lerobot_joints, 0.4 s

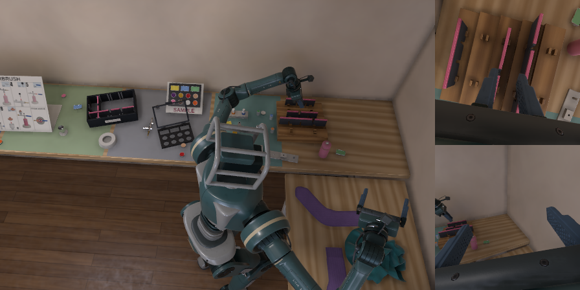R joints 29 77 34 113 -70 66 -14, 385 -356 1344, 82 57 -7, 56 -79 24, 110. L joints 76 48 -56 76 -102 86 -8, 610 315 1005, 36 -22 -91, -51 -86 0, 28. Torso joints 359. Base. Camera -336 -582 2424, 26 51 -82, 88 -47 -1
{"right_j1.pos": 29.0, "right_j2.pos": 76.9, "right_j3.pos": 33.9, "right_j4.pos": 112.9, "right_j5.pos": -69.8, "right_j6.pos": 66.3, "right_j7.pos": -13.9, "right_grip.pos": 100, "left_j1.pos": 76.3, "left_j2.pos": 48.1, "left_j3.pos": -55.5, "left_j4.pos": 75.8, "left_j5.pos": -101.8, "left_j6.pos": 86.0, "left_j7.pos": -8.4, "left_grip.pos": 25, "t1.pos": 358.8, "forward.pos": 0.0, "left.pos": 0.0, "turn_left.pos": 0.0}

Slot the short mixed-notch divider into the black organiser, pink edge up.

{"right_j1.pos": 29.0, "right_j2.pos": 76.9, "right_j3.pos": 33.9, "right_j4.pos": 112.8, "right_j5.pos": -69.8, "right_j6.pos": 66.3, "right_j7.pos": -13.9, "right_grip.pos": 100, "left_j1.pos": 76.2, "left_j2.pos": 48.2, "left_j3.pos": -55.5, "left_j4.pos": 75.9, "left_j5.pos": -101.8, "left_j6.pos": 85.9, "left_j7.pos": -8.3, "left_grip.pos": 25, "t1.pos": 358.9, "forward.pos": -1.1, "left.pos": 0.0, "turn_left.pos": -1.7}
